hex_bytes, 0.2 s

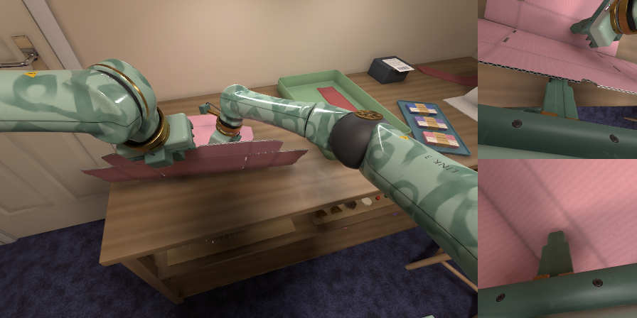R -73 501 450, -34 94 -3, 33 15 93, 0. L -123 325 300, 9 89 44, 98 -16 13, 0. Base. Head -11 48. Camera 1318, 0 75 66, 100 0 0

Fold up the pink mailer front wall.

800800800800800800FFF800800800800800800FFF800800800800800
